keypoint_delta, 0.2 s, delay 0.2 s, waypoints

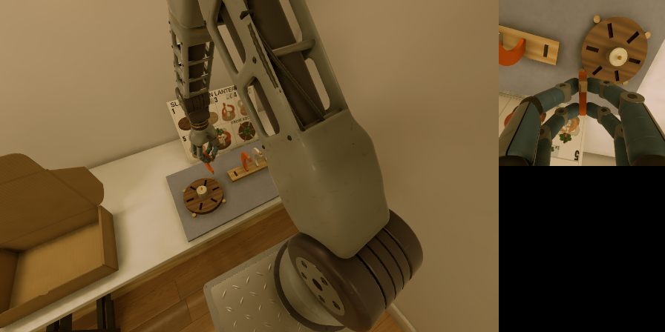R -162 558 504, 0 100 -1, -70 0 -71, 2, tips 19 -8 145, 18 10 146, -18 10 146, -18 -8 146. Base. Head -27 51. Camera 746, 0 78 63, 100 0 0

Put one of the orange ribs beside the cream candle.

R426510450492500499504500501t500531479i500456466m500456465r500542467 B500500501
